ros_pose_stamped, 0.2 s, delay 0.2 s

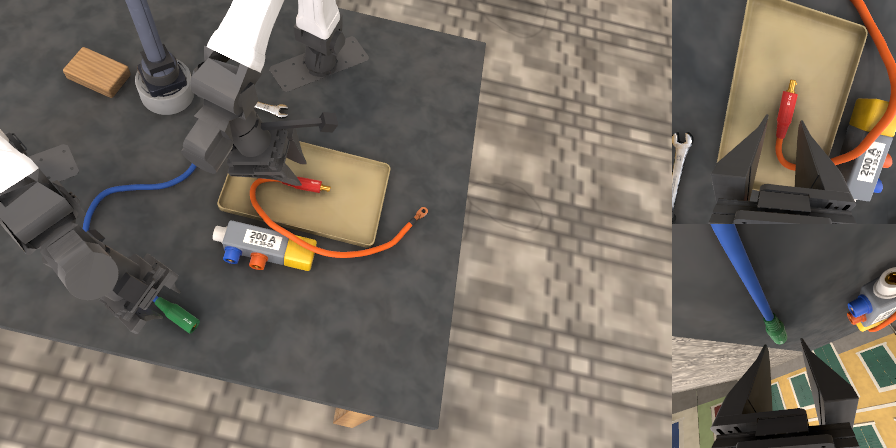R 393 -160 48, 52 45 -73, -46 86 20, 42. L 287 128 54, 22 30 -93, 77 -64 -3, 40. Camera 680 -115 867, -31 28 -91, 49 86 10
right_pose: {position: {x: 0.3928, y: -0.1596, z: 0.0482}, orientation: {x: -0.191, y: 0.909, z: 0.178, w: 0.324}}
right_gripper: {position: 0.0420}
left_pose: {position: {x: 0.2872, y: 0.1277, z: 0.0538}, orientation: {x: -0.890, y: -0.415, z: -0.167, w: 0.092}}
left_gripper: {position: 0.0400}

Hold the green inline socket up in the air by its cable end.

right_pose: {position: {x: 0.3960, y: -0.1610, z: 0.0186}, orientation: {x: -0.181, y: 0.912, z: 0.172, w: 0.325}}
left_pose: {position: {x: 0.2876, y: 0.1278, z: 0.0233}, orientation: {x: -0.898, y: -0.400, z: -0.163, w: 0.088}}
